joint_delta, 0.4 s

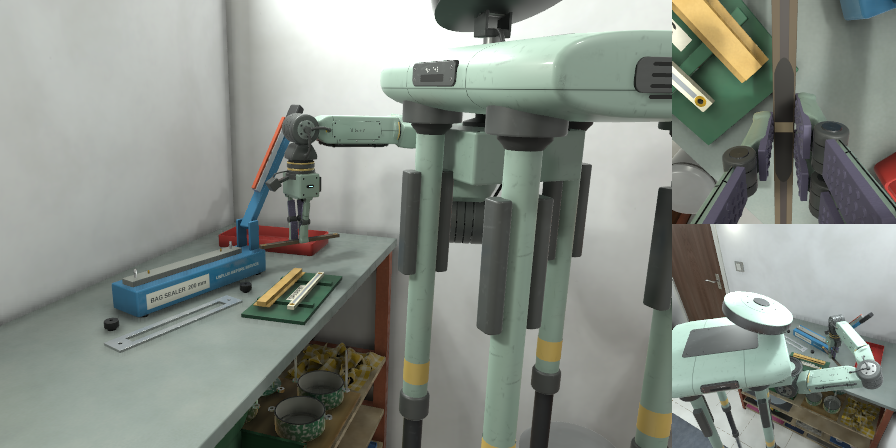R joints 27 108 -76 122 -67 92 -8, 530 237 98, 0 1 -100, 97 26 0, 13. Torso joints 599. Base. Camera -693 552 436, 92 -30 -24, -31 -95 1

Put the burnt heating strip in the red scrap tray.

R627480478479471503492496 B500500500
